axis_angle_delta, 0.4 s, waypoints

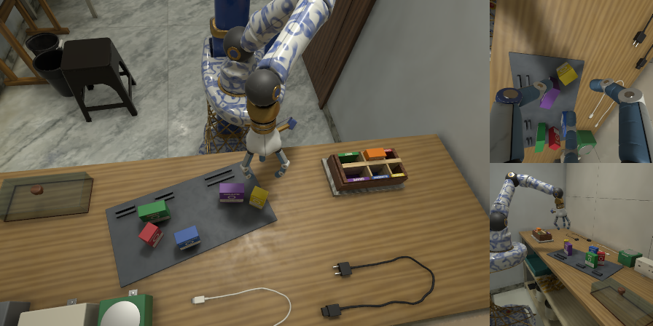R 514 10 983, 24 9 -97, 97 -10 23, 66, tips 0 -41 146, 35 20 146, -36 20 146. Base. Camera 842 -129 1610, -49 12 -87, 14 99 6

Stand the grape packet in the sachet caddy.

position: 0.9 -8.5 -5.4; rotation: -0.32 0.94 -0.11 14.3; gripper: 6.5; thumb: 0.0 0.0 0.0; index: 0.0 0.0 0.0; middle: 0.0 0.0 0.0
base: 0.0 0.0 0.0
